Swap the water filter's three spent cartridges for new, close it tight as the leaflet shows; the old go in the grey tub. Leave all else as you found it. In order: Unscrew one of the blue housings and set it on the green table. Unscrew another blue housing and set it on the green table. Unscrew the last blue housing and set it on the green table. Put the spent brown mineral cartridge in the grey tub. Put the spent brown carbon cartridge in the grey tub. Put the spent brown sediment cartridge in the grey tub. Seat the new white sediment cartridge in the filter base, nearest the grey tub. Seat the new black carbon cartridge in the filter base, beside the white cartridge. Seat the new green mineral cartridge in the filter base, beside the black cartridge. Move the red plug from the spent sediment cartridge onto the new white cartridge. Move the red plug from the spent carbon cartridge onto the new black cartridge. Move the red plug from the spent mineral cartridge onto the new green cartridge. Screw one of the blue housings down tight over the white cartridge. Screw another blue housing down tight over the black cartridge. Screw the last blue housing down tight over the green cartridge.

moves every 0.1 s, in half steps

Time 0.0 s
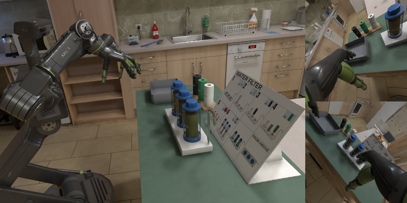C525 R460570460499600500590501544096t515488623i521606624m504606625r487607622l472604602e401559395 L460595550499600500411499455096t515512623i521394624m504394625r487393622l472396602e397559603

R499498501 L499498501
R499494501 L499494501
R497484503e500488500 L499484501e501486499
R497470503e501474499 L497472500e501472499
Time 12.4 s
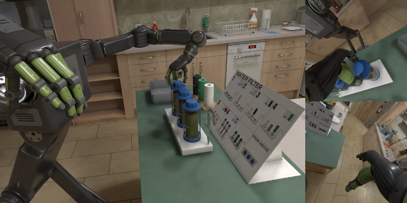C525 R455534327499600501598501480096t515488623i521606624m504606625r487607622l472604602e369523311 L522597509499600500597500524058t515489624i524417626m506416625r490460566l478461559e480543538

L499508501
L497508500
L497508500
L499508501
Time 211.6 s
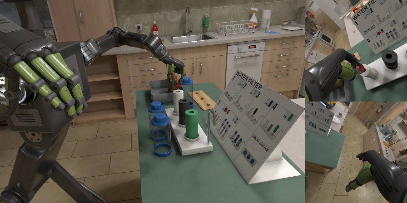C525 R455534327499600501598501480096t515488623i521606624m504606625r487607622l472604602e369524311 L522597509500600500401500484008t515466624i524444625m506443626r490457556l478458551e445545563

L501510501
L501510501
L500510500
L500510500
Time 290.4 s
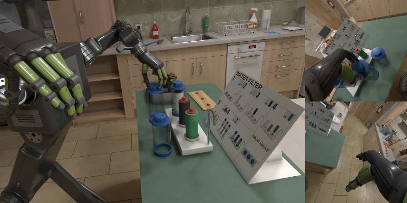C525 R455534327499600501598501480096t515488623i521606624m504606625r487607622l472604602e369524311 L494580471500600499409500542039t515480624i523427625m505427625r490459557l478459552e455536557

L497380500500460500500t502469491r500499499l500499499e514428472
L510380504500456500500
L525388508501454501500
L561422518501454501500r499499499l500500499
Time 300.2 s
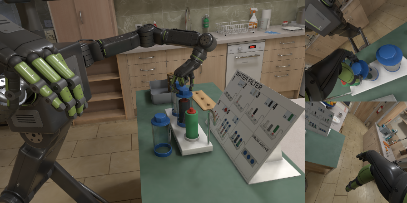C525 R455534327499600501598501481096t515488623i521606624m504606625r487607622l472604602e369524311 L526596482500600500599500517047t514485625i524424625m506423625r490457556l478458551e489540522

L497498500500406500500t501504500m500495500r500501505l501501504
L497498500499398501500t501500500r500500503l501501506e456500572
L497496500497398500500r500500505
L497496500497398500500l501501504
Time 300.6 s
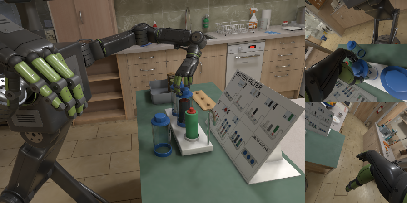C525 R455534327499600501598501481096t515488623i521606624m504606625r487607622l472604602e369524311 L526596481500600501557499582059t515490625i524417625m506416625r490459562l478460557e480540537

L499496501497398500500r500500504l500500502e435496571
L500496500497396500500
L499498499497398500500r500500501
L499498499497410500500e446484540
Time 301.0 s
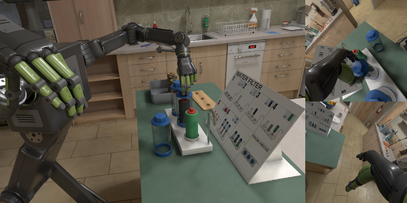C525 R455534327499600501598501481096t515488623i521606624m504606625r487607622l472604602e369524311 L526596482499600501483499599058t515490625i524417625m506416625r490459566l478461559e466539550

L499496499497420500500
L499496499497424500500
L496498499499428499500
L499498499500430500500e490502507
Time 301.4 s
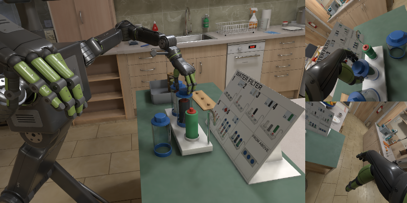C525 R455534327499600501598501480096t515488623i521606624m504606625r487607622l472604602e369524311 L526596481500600500432500573058t515490625i524417625m506416625r490460566l478461559e459536555

L500500500499428501500e503522503
L499500501499422501500
L501498501500418500500
L503498500500410500500
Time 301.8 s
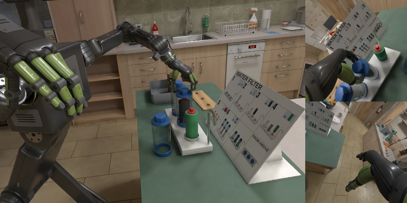C525 R455534328499600501598501480096t515488623i521606624m504606625r487607622l472604602e369524311 L526596481499600499405499532058t515490625i524417625m506416625r490460566l478461559e462538553

L500498500500402500500
L500500500501398501500
L500500500500396503500e570474421
L500500503500396503500
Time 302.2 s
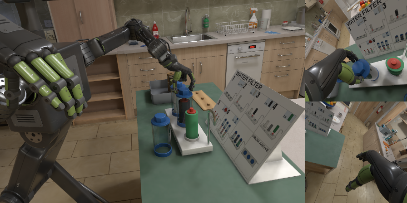C525 R455534327499600501598501480096t515488623i521606624m504606625r487607622l472604602e369524311 L526596481500600499413499451058t515490625i524417625m506416625r490460566l478461559e475533540

L500498503501396501500
L499500501501398501500e549484419
L496500501500398503500e536464418
L497498503500396503500e527464425
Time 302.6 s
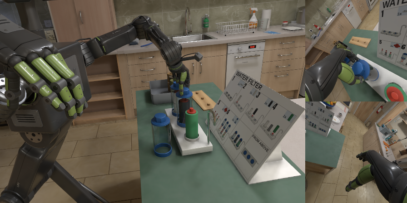C525 R455534327499600501598501480096t515488623i521606624m504606625r487607622l472604602e369524311 L526596481501600499472500404058t515490625i524417625m506416625r490460566l478461559e486529523

L496496501500400503500e520470432
L497496503501418501500e513482450
L499498501500440500500
L499498501499468501500
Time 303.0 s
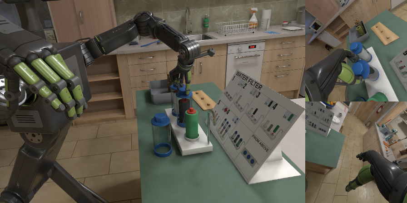C525 R455534327499600501598501481096t515488623i521606624m504606625r487607622l472604602e369524311 L526596481501600500534500406058t515490625i524417625m506416625r490460566l478461559e489526513

L499498504499490501500
hold
hold
L499500499t500496500i500505500m500505500
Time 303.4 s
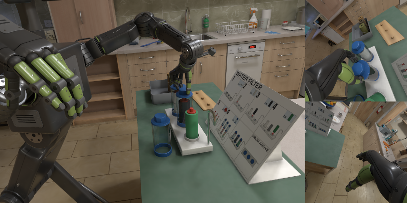C525 R455534327499600501598501480096t515488623i521606624m504606625r487607622l472604602e369524311 L526596481500600500538500407058t515490625i524417625m506416625r490460566l478461559e489526512

L500500497t500495500
L499498499i500505500m500505500
L499498501500502500500t500496500i500505500m500505500
Lt500496500i500505500m500505500
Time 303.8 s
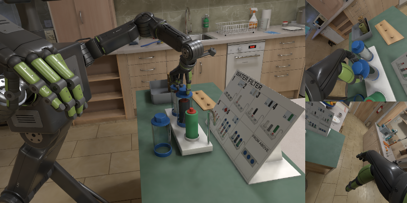C525 R455534327499600501598501480096t515488623i521606624m504606625r487607622l472604602e369524311 L526596481500600500537500407048t515485625i524423625m506422626r490460566l478461559e489526512

Lt500496500i500505500m500505500
L497498503500502500500t500496500i500505500m500505500
L497498503500506500500t500501500i500500499m500506500
L499500501499524499500t500494499i500503499m500503499
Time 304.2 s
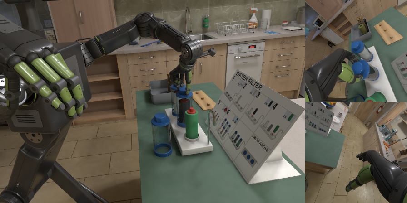C525 R455534327499600501598501480096t515488623i521606624m504606625r487607622l472604602e369524311 L526596481500600500535500406042t515484625i524426626m506427626r490460566l478461559e489526512

L499500501499548499500t500486498i499506499m500504498r500500497l501500498
L499498501501574499500t500480496i499509499m500507497e486482523
L499498501501592499500t500482497r500500497l501499497
L499498501500600500500t500482496i499510498m500509497r500500497
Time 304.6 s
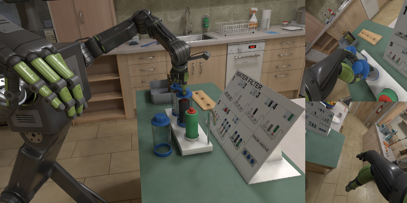C525 R455534327499600501598501480096t515488623i521606624m504606625r487607622l472604602e369524311 L526596481500600500484500401040t516481624i524426625m506427625r490460563l479460557e486523518

L499498501499602499500l501500498e463490565
L499498501499602499500i499511498r500500497l500500498
L497498500500602500500e454526586
L497498500501600499500r500499497l500500498
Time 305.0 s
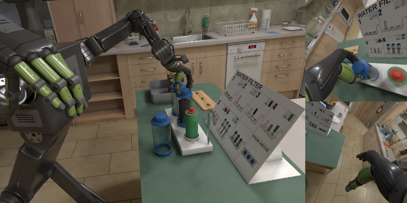C525 R455534327499600501598501481096t515488623i521606624m504606625r487607622l472604602e369524311 L526597481500600500419499441039t516481624i524426625m506427625r490460560l479460554e477524534

L497498500499600499500
L496498499499602499500r500499497l500499498
L496496499499600499500
L497496500499590499500
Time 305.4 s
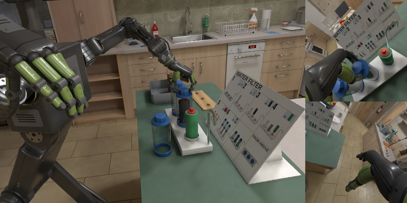C525 R455534328499600501598501481096t515488623i521606624m504606625r487607622l472604602e369524311 L526597481500600500401500513039t515481624i524426625m506426625r490459557l478459552e464533550

L497496500499580499500r500499499l500499499
L497496500500576500500
L497496500500572500500
L497496500499570499500
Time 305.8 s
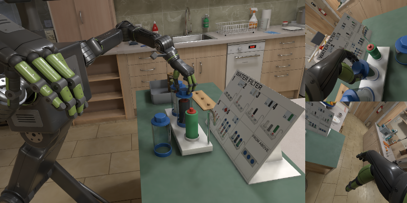C525 R455534327499600501598501480096t515488623i521606624m504606625r487607622l472604602e369524311 L526597481500600501421499561039t515481624i524427625m506426625r490458556l478458551e460537554

L497496500499570499500
L497496500500572500500e524504484
L496496501500576500500
L496496501501584499500
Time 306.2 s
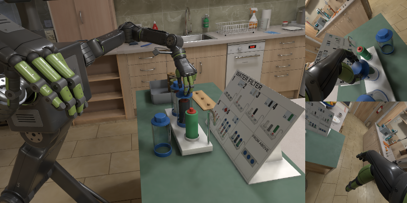C525 R455534327499600501598501480096t515488623i521606624m504606625r487607622l472604602e369524311 L526597481499600500463499593039t515481624i524427625m506427625r490458556l478458551e464539552

L496496501501596499500e552502456
L496496501501602499500
L496496501500602500500
L496496501500602500500e563502425
